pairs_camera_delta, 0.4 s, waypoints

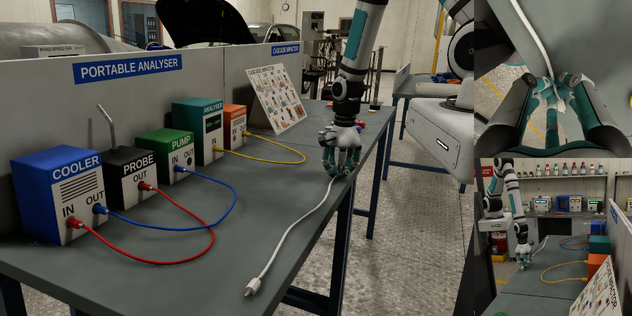R 305 46 1116, -1 95 32, 23 -31 92, 13, tips 0 -14 146, 15 -5 146, 8 13 146, -10 9 145, -7 -3 142. Base. Camera 419, 0 -95 -32

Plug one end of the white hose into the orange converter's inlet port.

position x=-16 y=-54 z=+3 rotation rx=+0.1 ry=-7.8 rz=-2.9 grip=-13 thumb thumb_x=+0 thumb_y=+17 thumb_z=-11 index index_x=-24 index_y=+7 index_z=-16 middle middle_x=-13 middle_y=-20 middle_z=-15 ring ring_x=+16 ring_y=-17 ring_z=-15 little little_x=+15 little_y=+6 little_z=-11 | base forward=+0 left=+0 turn_left=+0.0
